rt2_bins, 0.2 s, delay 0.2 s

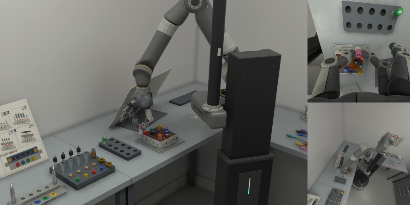R 208 409 122, 5 4 -100, 85 52 6, 15, tips 0 -21 176, 30 95 176, 0 17 178, -30 95 176. Camera -1583 871 976, 89 -26 -37, -28 -96 1

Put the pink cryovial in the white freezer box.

0 145 98 127 128 128 128 254 128 128 128 128 128 128 128 128 128 128 128 128
